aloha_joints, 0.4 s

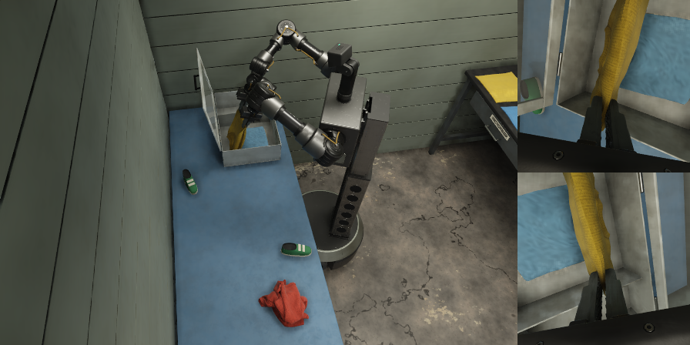R joints 111 25 -119 106 -51 -4 56, 584 -142 233, 32 20 -93, 85 37 38, 7. L joints 116 -12 -120 95 -65 4 129, 532 -21 233, 36 10 -93, -85 -37 -37, 7. Torso joints 744. Base. Camera 99 1398 1772, 15 -58 -80, -97 -25 0
[2.026, -0.218, -2.087, 1.659, -1.131, 0.063, 2.243, 0.06, 1.942, 0.443, -2.075, 1.857, -0.894, -0.063, 0.979, 0.06, 0.744, 0.000, 0.000, 0.000]

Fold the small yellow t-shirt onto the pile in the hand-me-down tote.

[2.000, -0.282, -2.085, 1.716, -1.165, -0.013, 2.359, 0.06, 1.909, 0.502, -2.085, 1.981, -0.868, -0.195, 1.003, 0.06, 0.744, 0.000, 0.000, 0.000]
